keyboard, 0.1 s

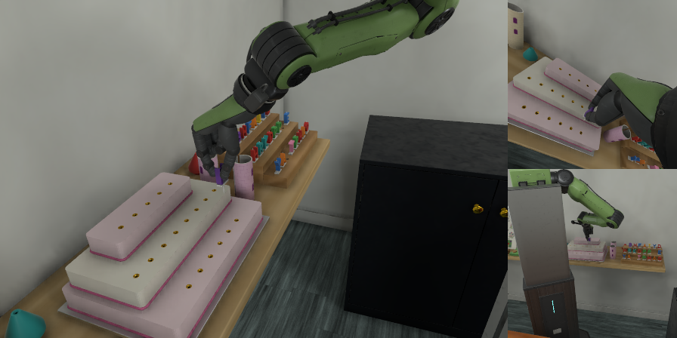R -72 295 540, -3 100 2, -90 -4 43, 0, tips 15 37 124, 16 57 126, 6 44 64, -10 42 58. Base. Camera 478, -2 48 88, 100 4 0

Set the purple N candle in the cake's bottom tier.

> f10
